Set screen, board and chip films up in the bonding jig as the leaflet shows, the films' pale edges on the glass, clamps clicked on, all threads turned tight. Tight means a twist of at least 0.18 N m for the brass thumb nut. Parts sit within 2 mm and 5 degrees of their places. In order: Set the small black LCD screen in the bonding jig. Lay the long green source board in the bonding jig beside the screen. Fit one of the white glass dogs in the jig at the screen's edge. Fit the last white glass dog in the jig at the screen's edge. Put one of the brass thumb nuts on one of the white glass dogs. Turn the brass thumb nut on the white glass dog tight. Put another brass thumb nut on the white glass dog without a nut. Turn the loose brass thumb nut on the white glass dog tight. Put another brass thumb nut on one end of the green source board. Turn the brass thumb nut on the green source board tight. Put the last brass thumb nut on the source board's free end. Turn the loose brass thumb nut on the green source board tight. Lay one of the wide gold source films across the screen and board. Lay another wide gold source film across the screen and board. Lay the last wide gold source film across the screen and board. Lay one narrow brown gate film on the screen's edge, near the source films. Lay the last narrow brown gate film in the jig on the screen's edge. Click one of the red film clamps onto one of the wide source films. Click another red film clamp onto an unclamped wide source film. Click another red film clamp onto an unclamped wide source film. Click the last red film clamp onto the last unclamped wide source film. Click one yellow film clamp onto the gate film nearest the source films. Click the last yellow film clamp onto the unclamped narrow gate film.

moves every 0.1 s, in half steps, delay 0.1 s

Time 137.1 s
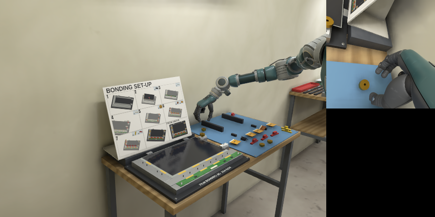C517 R557622600500600500402500480039t515520625i524574625m507574625r490540566l478539559e653548580

hold
hold
R503516492
R503534486
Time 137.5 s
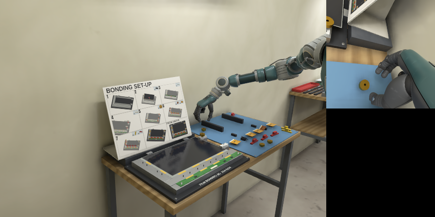C517 R557622600500600500402500480039t515520625i524574625m507574625r490540566l478539559e653548580

R503546484500500498500
R503548488
R504540494
R504528494
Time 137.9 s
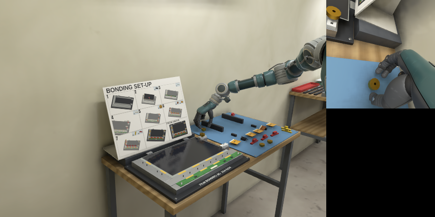C517 R558632598501600500402501480039t515520625i524574625m507574625r490540566l478539559e651553578

R502512496
R502504498
hold
hold
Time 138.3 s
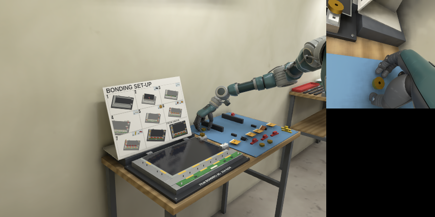C517 R558635598501600500402501480039t515520625i524574625m507574625r490540566l478539559e651556577

Rt500504500i500497500m500497500
Rt500506500i500495500m500495500
Rt500506500i500495500m500495500
Rt500505500i500495500m500495500
Rt500505500i500495500m500495500
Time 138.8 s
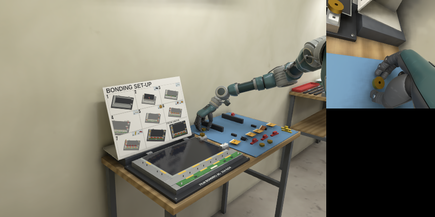C517 R558635598501600500402501480028t515526625i524568625m506569625r490540566l478539559e651556577

Rt500505500i500495500m500495500
Rt500505500i500494500m500495500
Rt500501500i500499500m500499500
Rt500506498i499498499m500498499r500500499
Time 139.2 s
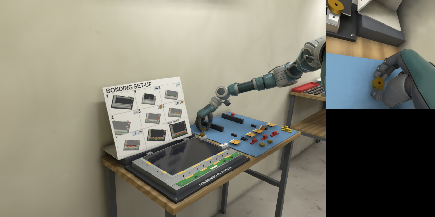C517 R558635598501600500402501480020t515529625i524564626m507564626r490540566l478539559e651556577

Rt501511497i499496499m500496498r500500497l501500498
Rt501512496i499494498m499495497
Rr500500497l501500497
Rt501512497i499493498m500494498r500500497
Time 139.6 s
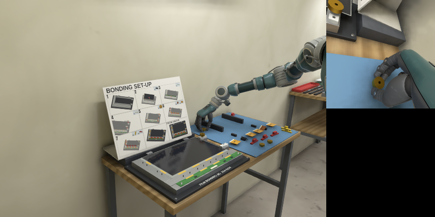C517 R558635598501600500402501480018t515530624i524564626m506564625r490540563l479539557e651556577

Rr500500497l500500498
Rr500500497l500500498
R502496496
R502494496r500501497l500501498
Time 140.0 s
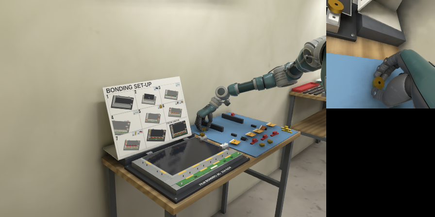C517 R558635598501600500402501480018t515530624i524564626m507563625r490540560l479540555e651556577

R502488498
R502468498l500501498
R504444494r499501498l500501498
R507424478e521444521
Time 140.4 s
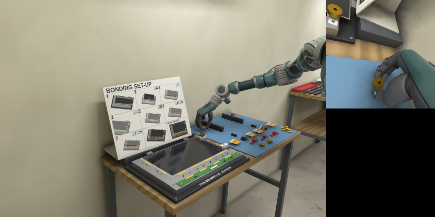C517 R557631598501600500402501480018t515530624i524564626m507563625r490541558l478541552e651554578

R511420455e531448516
R517444425r500502499e537464508
R524474400e540484500
R527492390e536494496
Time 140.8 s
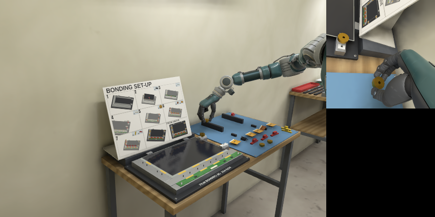C517 R560618587501600500402501480018t515530624i524564626m507563625r490543556l478541551e658544581

R525496388e535520486
R525500388e535540478
R523500388
R523500388500500502500
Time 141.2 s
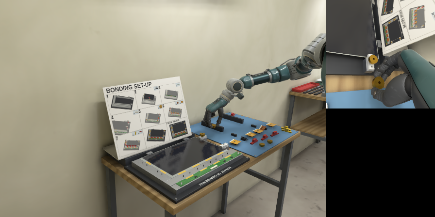C517 R565618564501600500402501480018t515530624i524564626m507563625r490543556l478541551e666547578

R525500388
R525502392
R522504402
R515514427
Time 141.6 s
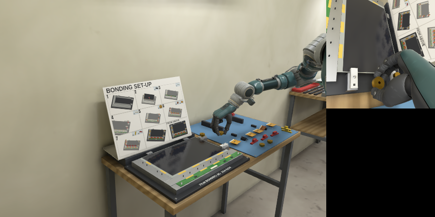C517 R570618541500600500402500480018t515530624i524564626m507563625r490543556l478541551e670555573

R509522453
R505516476
R502506492
hold
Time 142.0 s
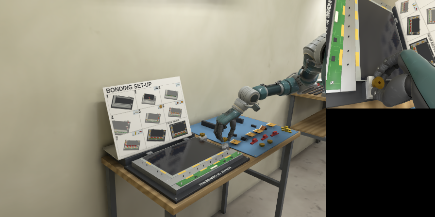C517 R571621533500600500402500480018t515530624i524564626m507563625r490543556l478541551e670562570

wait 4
R500500498
hold
hold
hold
R500508498
R500516500
